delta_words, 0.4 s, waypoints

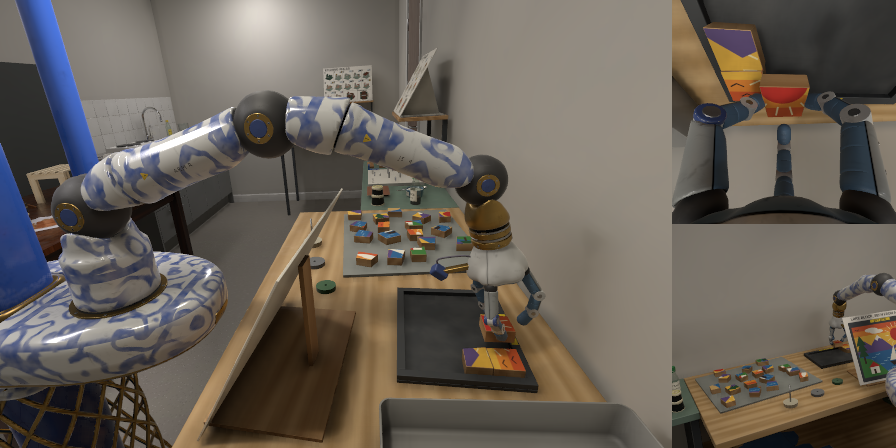R 265 381 503, 24 97 -4, 61 -12 79, 44, tips 0 -32 147, 29 17 147, -21 12 145. Base. Camera 448, -2 35 94, 100 6 0

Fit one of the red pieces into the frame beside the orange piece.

R right 1 down 14 cw 2 tipright 1 close 15t500506499i494492498m500500500
